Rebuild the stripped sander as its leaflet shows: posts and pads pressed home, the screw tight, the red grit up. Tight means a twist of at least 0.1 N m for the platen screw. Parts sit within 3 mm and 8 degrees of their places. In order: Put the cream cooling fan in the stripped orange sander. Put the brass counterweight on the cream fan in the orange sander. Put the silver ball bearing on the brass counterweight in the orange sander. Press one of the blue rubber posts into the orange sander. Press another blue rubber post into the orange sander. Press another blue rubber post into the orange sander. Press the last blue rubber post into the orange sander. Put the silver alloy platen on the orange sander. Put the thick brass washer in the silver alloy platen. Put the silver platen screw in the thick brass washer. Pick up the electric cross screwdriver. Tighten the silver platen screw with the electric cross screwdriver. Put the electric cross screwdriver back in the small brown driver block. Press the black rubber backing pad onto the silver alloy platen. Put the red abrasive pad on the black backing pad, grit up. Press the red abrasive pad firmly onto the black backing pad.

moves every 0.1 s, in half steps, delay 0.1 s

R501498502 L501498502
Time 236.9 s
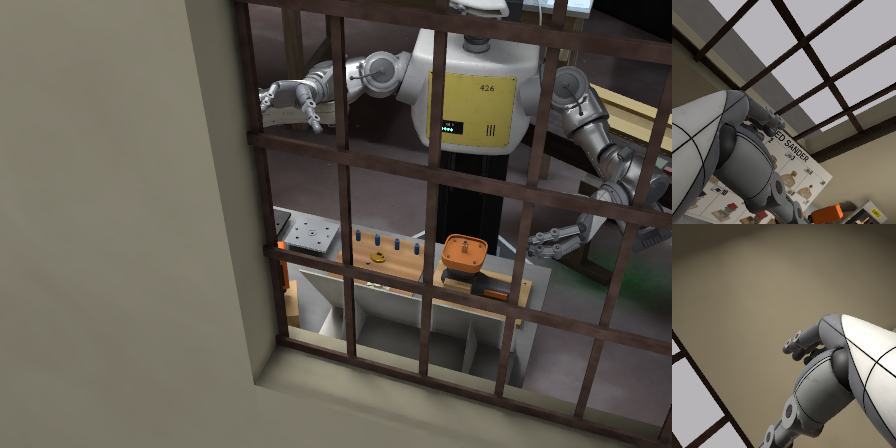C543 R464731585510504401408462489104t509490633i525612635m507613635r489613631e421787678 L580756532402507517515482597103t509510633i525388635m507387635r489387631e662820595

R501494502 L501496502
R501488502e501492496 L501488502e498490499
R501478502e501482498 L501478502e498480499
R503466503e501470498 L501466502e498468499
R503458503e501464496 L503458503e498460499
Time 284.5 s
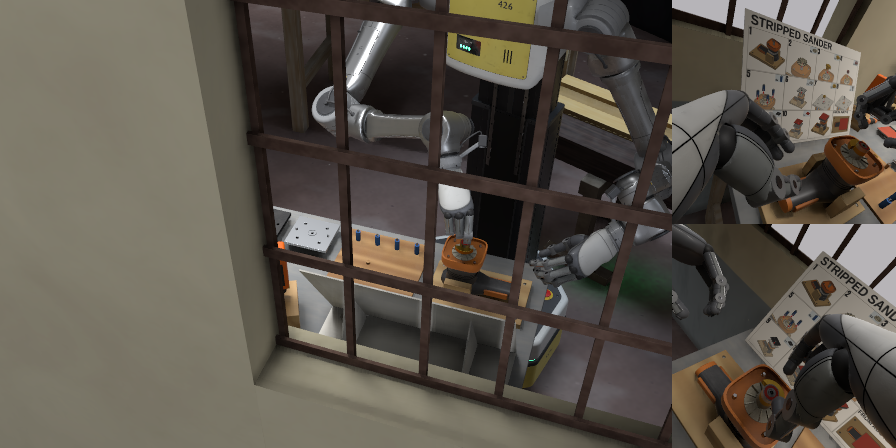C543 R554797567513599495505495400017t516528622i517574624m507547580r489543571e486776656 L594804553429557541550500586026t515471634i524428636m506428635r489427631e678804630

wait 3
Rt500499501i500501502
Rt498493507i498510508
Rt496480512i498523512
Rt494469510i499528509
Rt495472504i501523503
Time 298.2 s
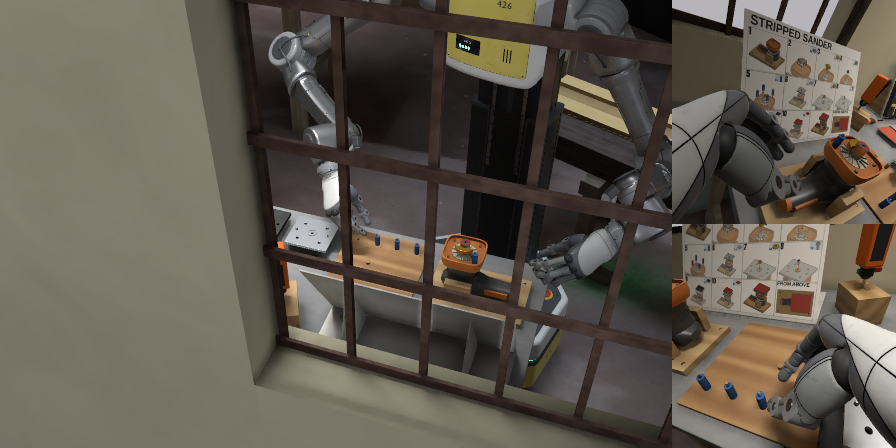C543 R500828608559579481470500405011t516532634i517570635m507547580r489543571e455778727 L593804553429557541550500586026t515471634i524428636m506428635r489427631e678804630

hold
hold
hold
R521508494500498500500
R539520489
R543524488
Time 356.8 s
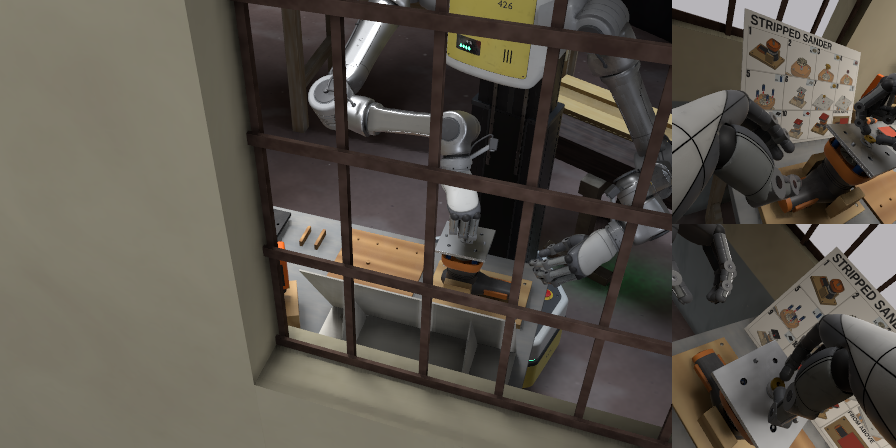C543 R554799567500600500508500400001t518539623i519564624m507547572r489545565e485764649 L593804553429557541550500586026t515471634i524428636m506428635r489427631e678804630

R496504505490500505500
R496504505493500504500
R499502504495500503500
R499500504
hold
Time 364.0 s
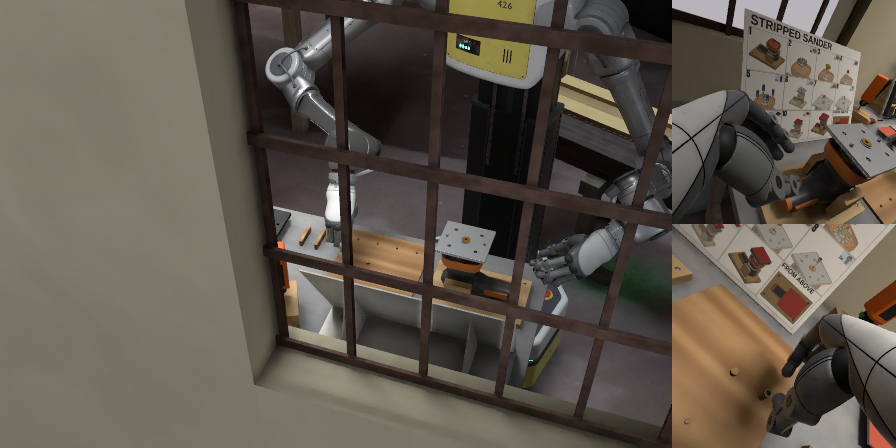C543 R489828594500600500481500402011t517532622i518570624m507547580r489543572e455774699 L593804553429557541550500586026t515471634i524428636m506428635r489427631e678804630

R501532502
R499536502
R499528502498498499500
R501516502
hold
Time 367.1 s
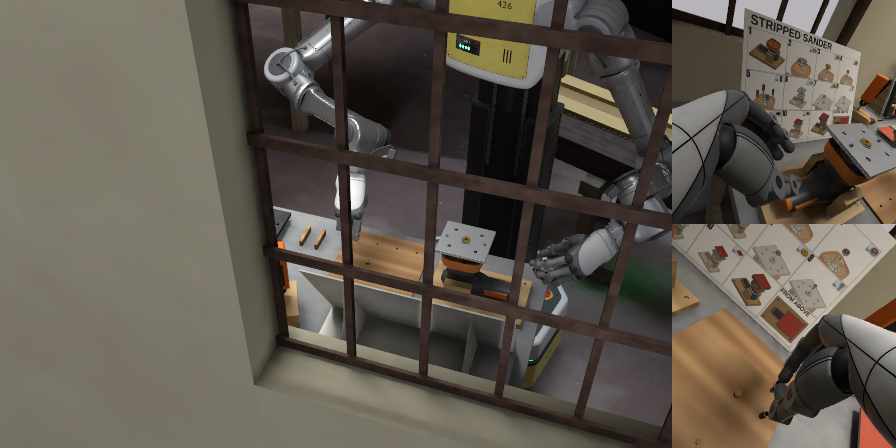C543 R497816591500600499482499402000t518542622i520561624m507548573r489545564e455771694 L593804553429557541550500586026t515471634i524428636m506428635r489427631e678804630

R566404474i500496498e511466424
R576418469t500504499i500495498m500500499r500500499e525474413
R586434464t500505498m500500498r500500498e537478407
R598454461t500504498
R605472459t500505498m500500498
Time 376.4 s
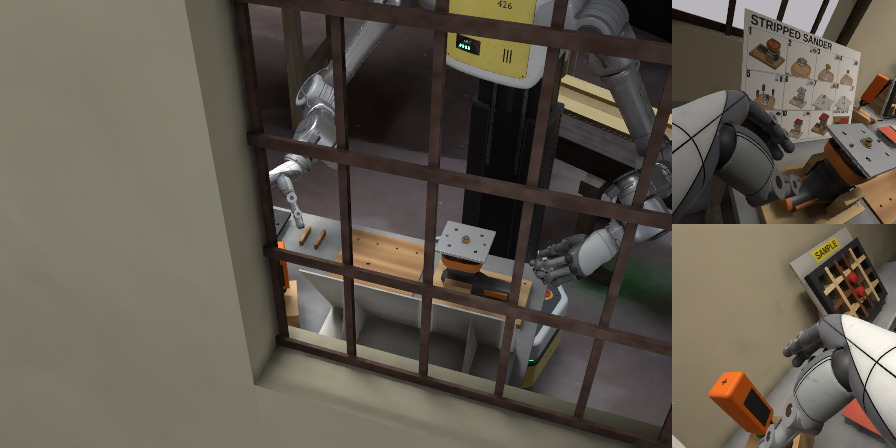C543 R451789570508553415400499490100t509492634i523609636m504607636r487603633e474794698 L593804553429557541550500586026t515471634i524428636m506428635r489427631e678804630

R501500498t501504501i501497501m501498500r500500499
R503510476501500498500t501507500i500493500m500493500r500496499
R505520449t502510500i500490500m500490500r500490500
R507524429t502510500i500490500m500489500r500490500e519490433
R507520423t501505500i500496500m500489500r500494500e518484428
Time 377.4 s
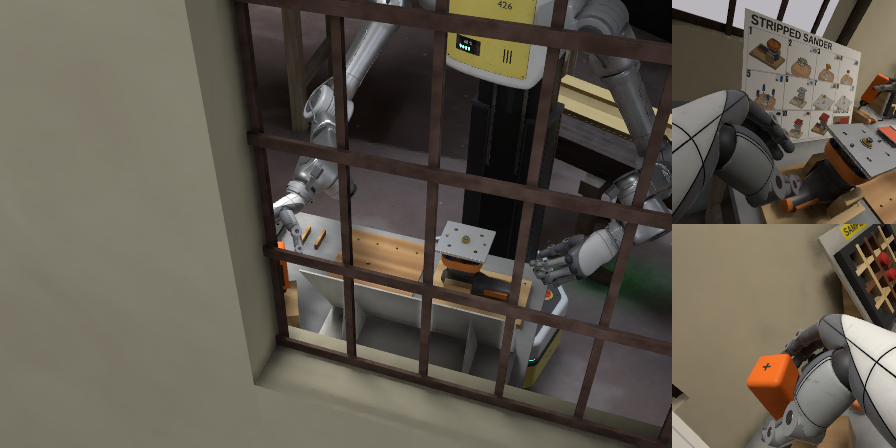C543 R453795548509553416401500490073t511506634i525596636m507595635r489595631e480790679 L594804552429557541550500586026t515471634i524428636m506428635r489427631e678804630

Rt500502500i500499500m500499500r500498500
Rt501503500i500496500m500496500r500495500
Rt501505500i500496500m500495500r500495500
Rt501505500i500495500m500495500r500495500
Rt501505500i500495500m500495500r500495500
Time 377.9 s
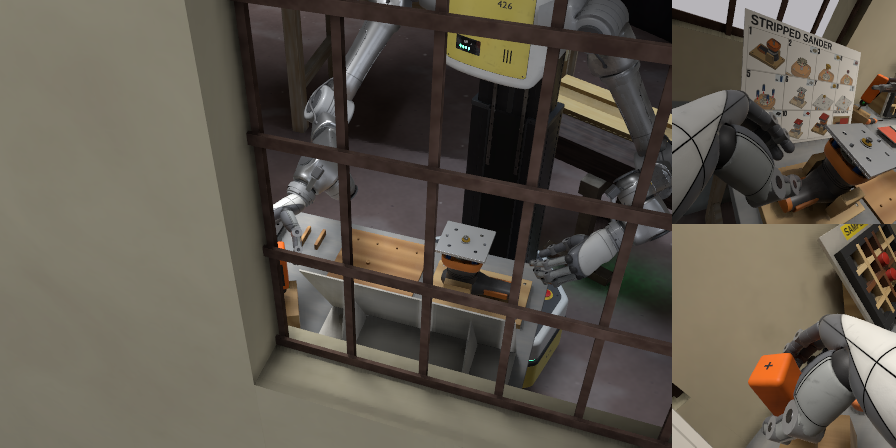C543 R453795548508553416400500490062t512512634i525591636m507590635r489591631e480790679 L594804553429557541550500586026t515471634i524428636m506428635r489427631e678804630

Rt501504500i500495500m500495500r500495500
Rt501504500i500495500m500495500r500495500
Rt501504501i500495500m500495500r500495500
Ri500495500m500495500r500495500
Rt501503500i500495500m500495500r500495500
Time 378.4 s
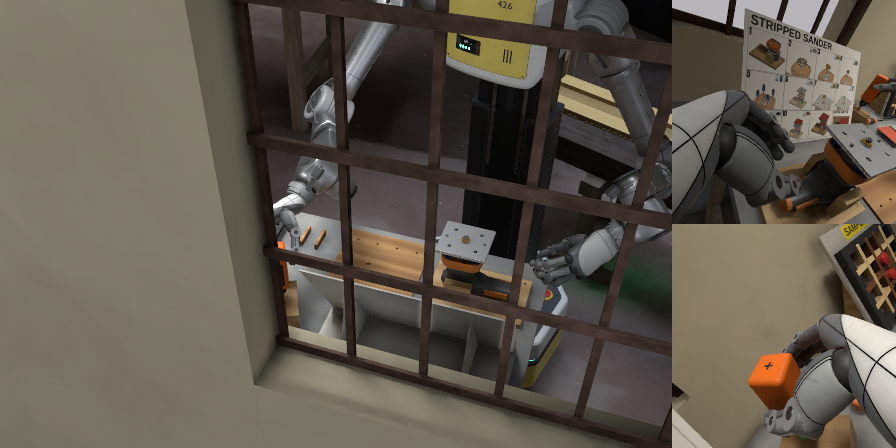C543 R453795548508553416400500490049t513519634i525584636m507583635r489583631e480790679 L594804553429557541550500586026t515471634i524428636m506428635r489427631e678804630

Rt501504500i500495500m500495500r500495500
Rt501505500i500495500m500495500r500495500
Ri500495500m500495500r500495500
Rt500499500i500494500m500500499r500495500
Rt501508498i500496499m500498499r500499500
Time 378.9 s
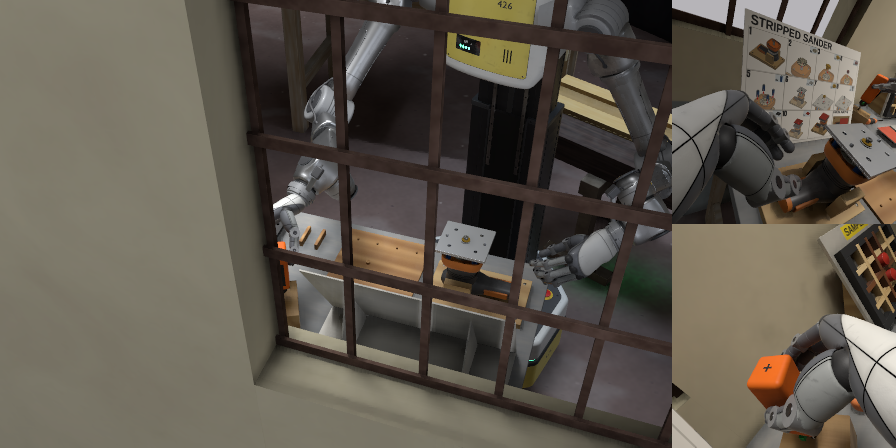C543 R453795548508553416400500490040t514521635i525577636m507577636r489577631e480790679 L594804553429557541550500586026t515471634i524428636m506428635r489427631e678804630

Rt502525494i499489497m500494498r500497499
Rt505541487i498482494m500489497r500495499
Rt505543484i498478493m499487496
Rt505542484i498477493m499486496r500494498
R499494502t505542484r500493498
R499480502t505542484
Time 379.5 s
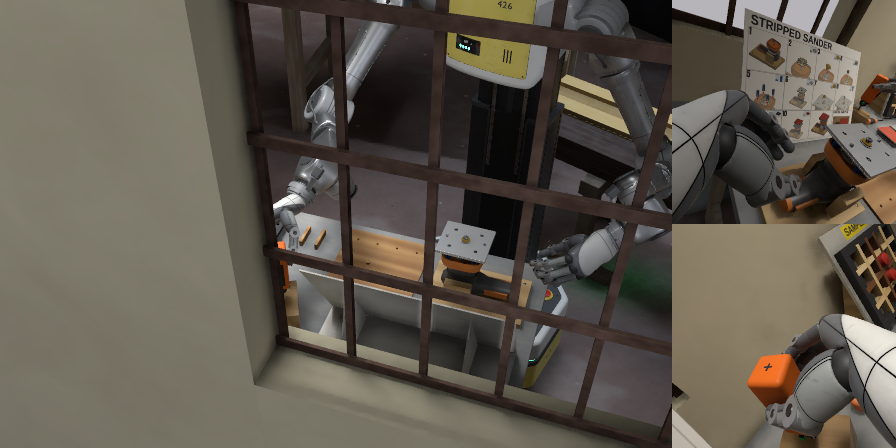C543 R453795548508553416400500490036t514524634i525576635m506576635r489576631e480790679 L594804553429557541550500586026t515471634i524428636m506428635r489427631e678804630

R499460504t505542483i497476492
R499438504500500500500t505542483e481476488
R501422504t505542483m500486495e476468484
R505402506t504542484e475464480
R512392510500498500500t504542484e475464480
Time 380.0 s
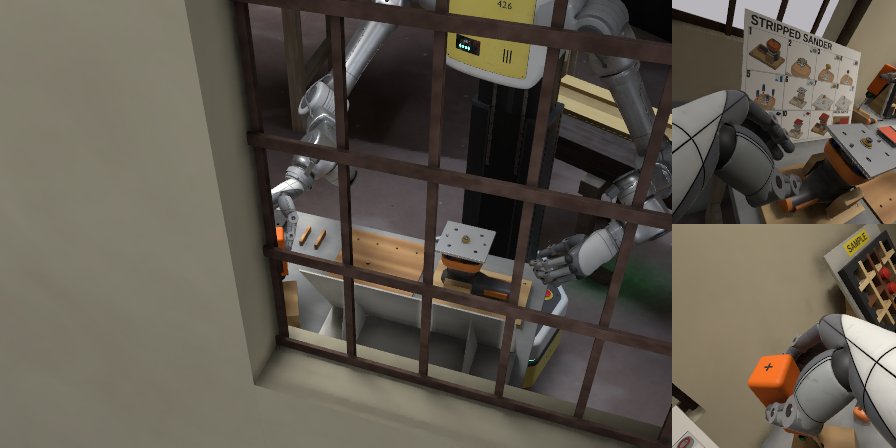C543 R453783548508553416400500490036t514524634i524576635m506576635r489576631e477786677 L594804553429557541550500586026t515471634i524428636m506428635r489427631e678804630

R538406526500494500500t504542484i499476492e479478494
R566428543500488500500t504542484e487494509
R584448555500484500500t504542484e496508520
R589456557500484500500t504542483e500512521
R593462558500484500500t504542483e501512517
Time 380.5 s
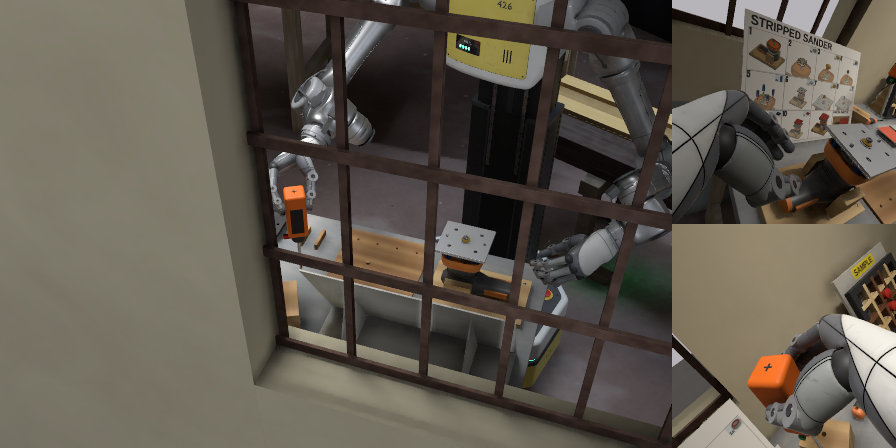C543 R468763557515553416402500482036t514524634i525575635m507576635r489576631e473783678 L594804553429557541550500586026t515471634i524428636m506428635r489427631e678804630

R594464556500482500500t504542483e503510511
R595464552500482500500t504542484e505508506
R596464548500480500500t504542484e507504496
R603466540500480500500t504542484e511502485
R605470532500480500500t504542484e516500476
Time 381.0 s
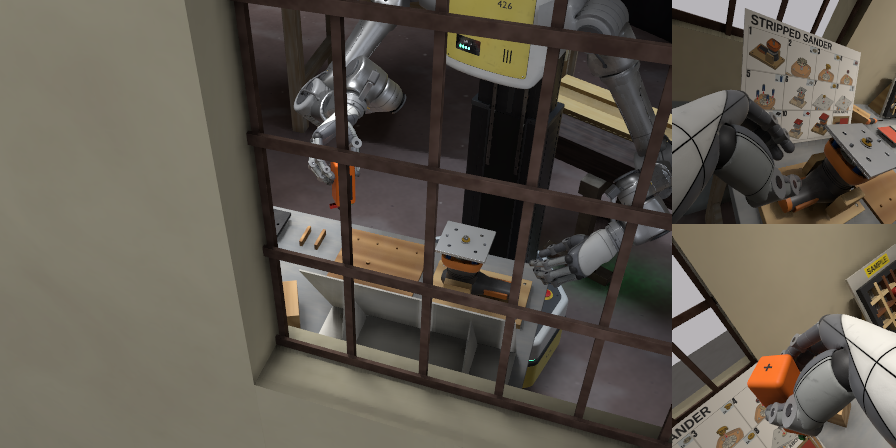C543 R489755569525553419405499470036t514524634i525575635m507576635r489576631e474786680 L594804553429557541550500586026t515471634i524428636m506428635r489427631e678804630

R609472519500478500500t504542484e523498465
R610478509502478499500t504542484e530496457
R612482495502478499500t504542484e534494450
R611486486500478500500t504542484e537492449
R610490482500476500500t504542484e540492452
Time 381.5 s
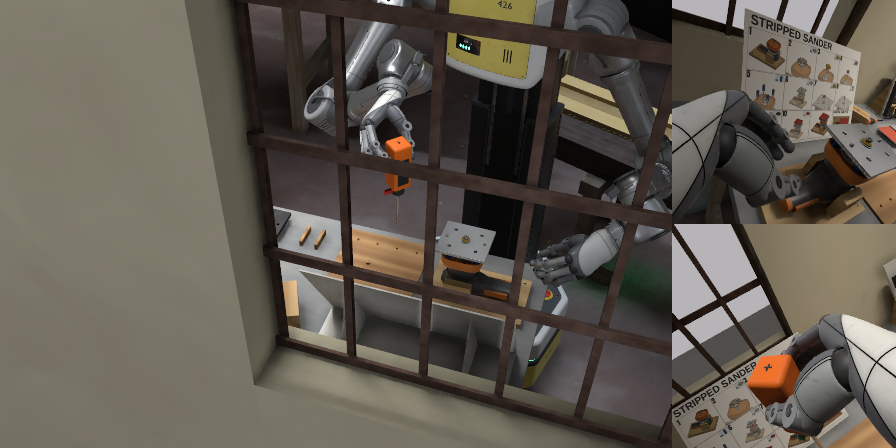C543 R521749573541553426413499452036t514524634i525575635m507576635r489576631e481785671 L594804553429557541550500586026t515471634i524428636m506428635r489427631e678804630

R610492482500478500500t504542484e537488453
R608498483499480498500t504542484e515474457
R601504483498480499500t504542484e498462460
R581508487500484500500t504542484e492460466
R559506491500488500500t504542484e501474475
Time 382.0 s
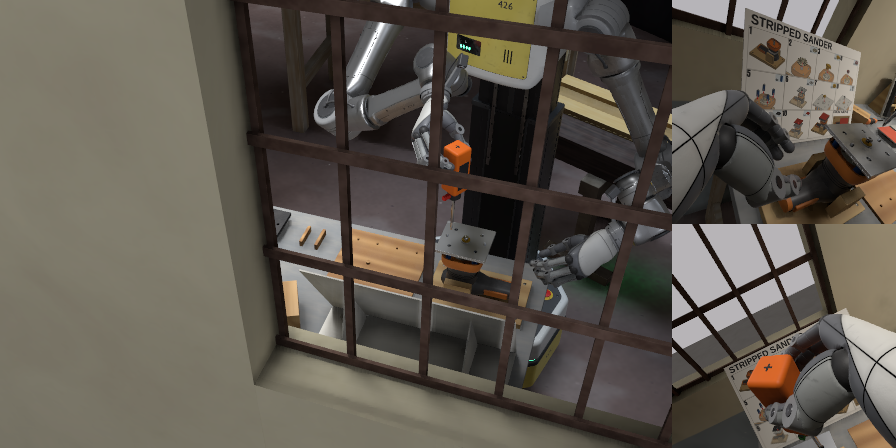C543 R549749568553553434423499437036t514524634i525575635m507576635r489576631e487780659 L594804553429557541550500586026t515471634i524428636m506428635r489427631e678804630

R530504497t504542484e504490489
R510500503t504542484e501498498
Rt504542484
Rt504542484
Rt504542484
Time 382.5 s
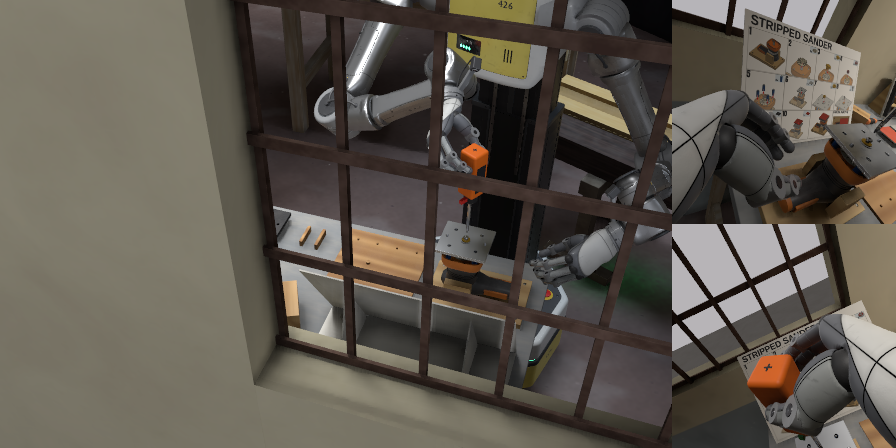C543 R555750567556553436425499434036t514524634i525575635m507576635r489576631e488777656 L594804553429557541550500586026t515471634i524428636m506428635r489427631e678804630

Rt504542484
R499500502t504542484
R498504501502500499500t504542484
R497506503t504542484
R497508503502500499500t504542484
R497506503t504542484
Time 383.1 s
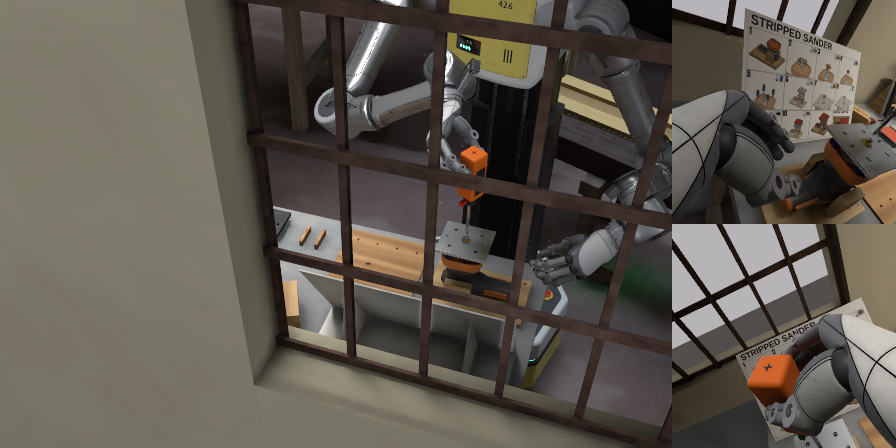C543 R555752567556554437425501434036t514524634i525575635m507576635r489576631e488777656 L594804553429557541550500586026t515471634i524428636m506428635r489427631e678804630

Rt504542484
R499500504t504542484
R499502504t504542484
R499504504t504542484
R499504504t503542484
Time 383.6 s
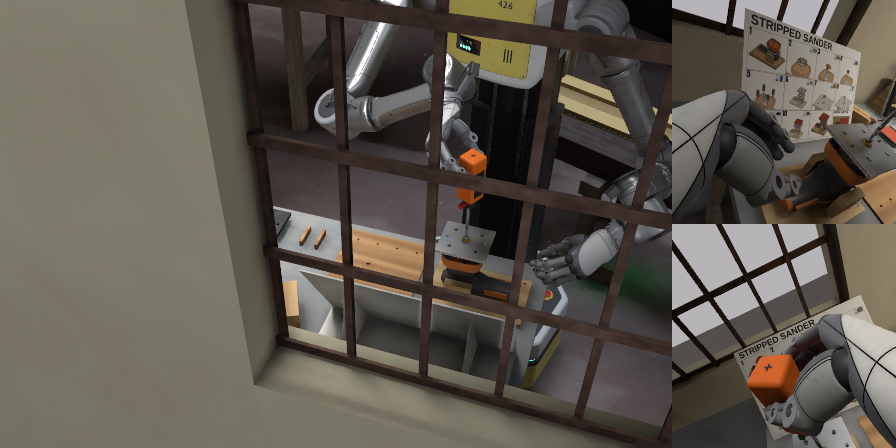C543 R555753567556554437425501434036t514524634i525575635m507576635r489576631e488778657 L594804553429557541550500586026t515471634i524428636m506428635r489427631e678804630

R501502504t503542484
R501502504t503542484
R499504502t503542484
R499504502t503542484i497477493
Rt503542484m499485495
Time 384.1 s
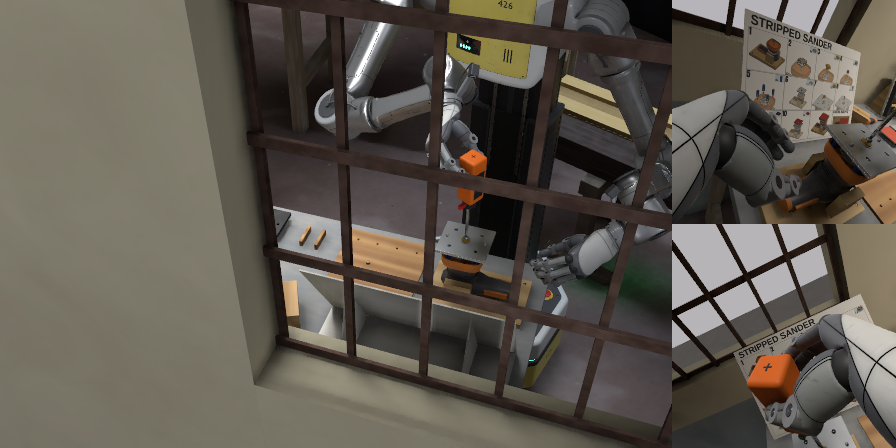C543 R555754567556554437425501434036t514524634i525575635m507576635r489576631e488779658 L594804553429557541550500586026t515471634i524428636m506428635r489427631e678804630

R499506502t503542484
Rt503542484
Rt503542484
Rt503542484m500485494
Rt503542484
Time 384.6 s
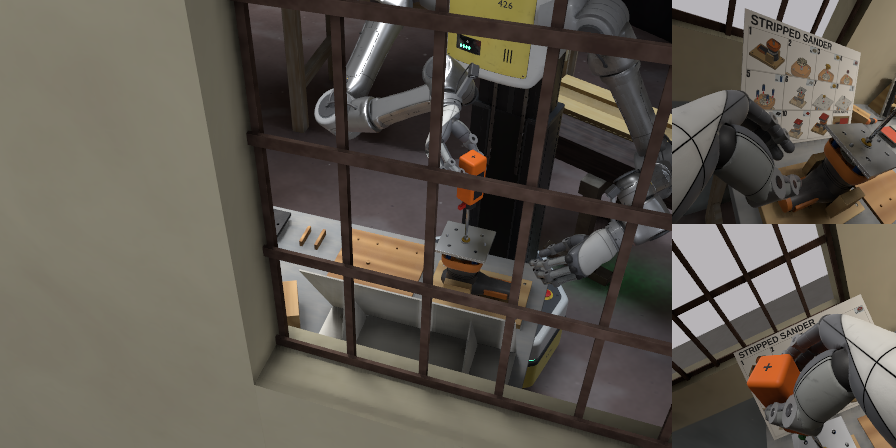C543 R555754567556554437425501434036t514524634i525575635m507576635r489576631e488779658 L594804553429557541550500586026t515471634i524428636m506428635r489427631e678804630

Rt503542484
Rt503542484
Rt503542484
Rt503542484
Rt503542484
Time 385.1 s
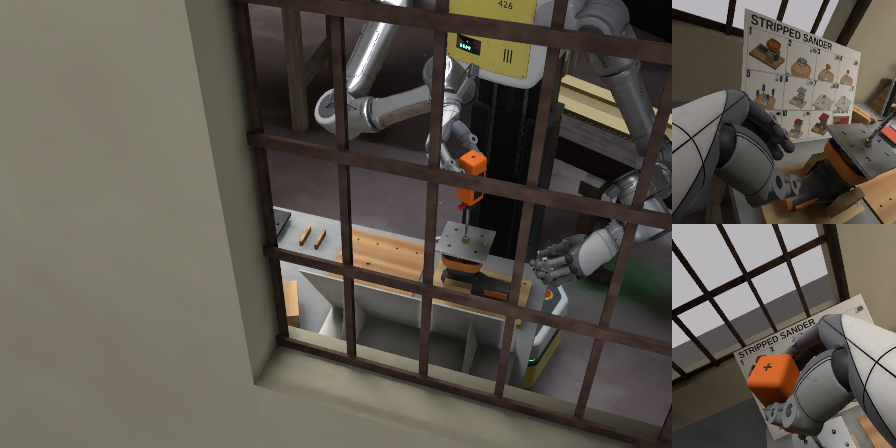C543 R555754567556554437425501434036t514524634i525575635m507576635r489576631e488779658 L594804553429557541550500586026t515471634i524428636m506428635r489427631e678804630

Rt503542484
R499506504t503542484
Rt503542484
Rt503542484
Rt503542484
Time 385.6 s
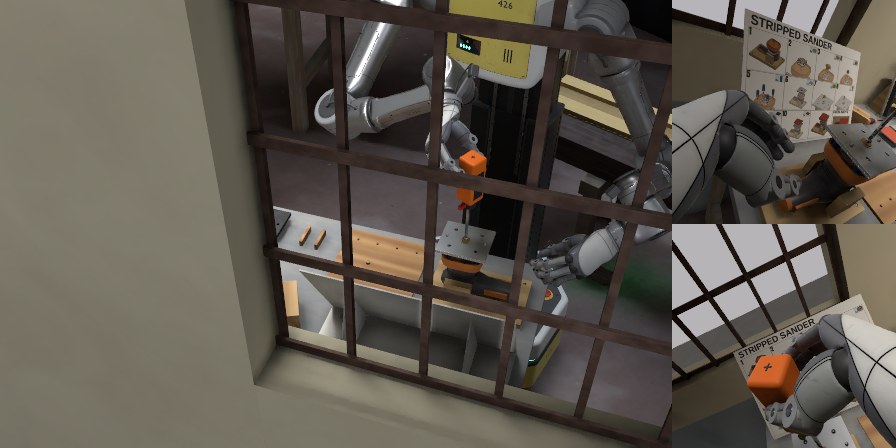C543 R554755567556554437425501434036t514524634i525575635m507576635r489576631e488780658 L594804553429557541550500586026t515471634i524428636m506428635r489427631e678804630

Rt503542484
Rt503542484
Rt503542484
Rt503542484
R499506502t503542484
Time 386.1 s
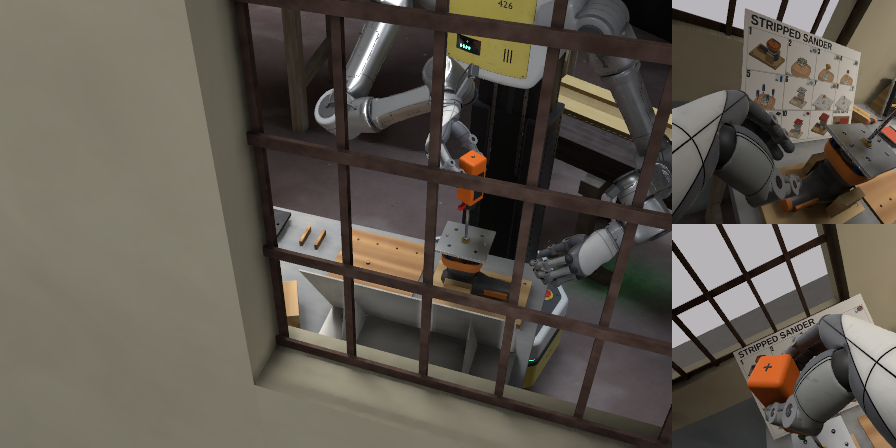C543 R554755567556554437425501434036t514524634i525575635m507576635r489576631e488780658 L594804553429557541550500586026t515471634i524428636m506428635r489427631e678804630

Rt503542484
Rt503542484
Rt503542484
Rt503542484
Rt503542484
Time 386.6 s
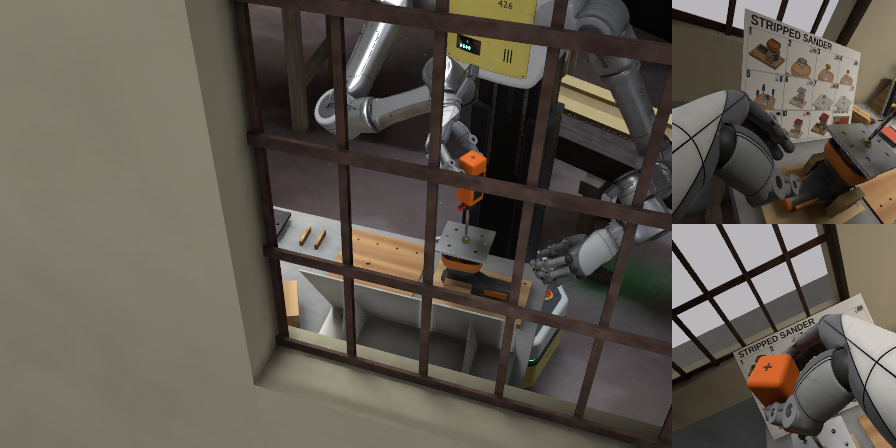C543 R554755567556554437425501434036t514524634i525575635m507576635r489576631e488780658 L594804553429557541550500586026t515471634i524428636m506428635r489427631e678804630

Rt503542484m499485494
Rt503542484
Rt503542484
Rt503542484
Rt503542484
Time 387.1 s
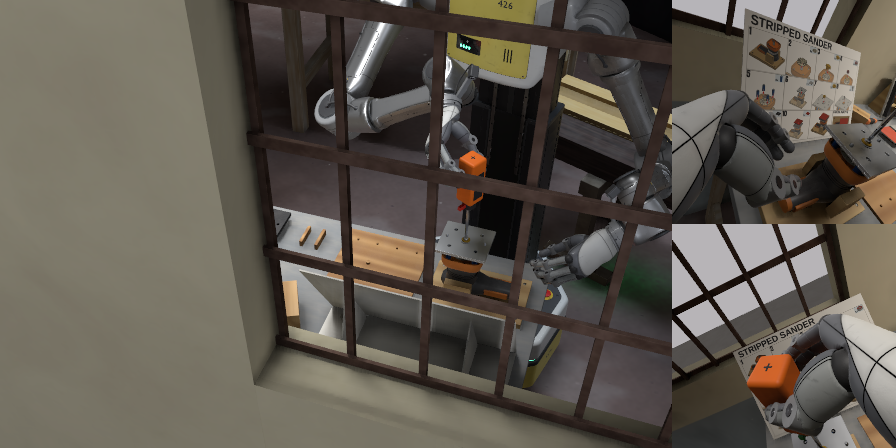C543 R554755567556554437425501434036t514524634i525575635m507576635r489576631e488780658 L594804553429557541550500586026t515471634i524428636m506428635r489427631e678804630

R499506502t503542484
Rt503542484
Rt503542484
Rt503542484
Rt503542484
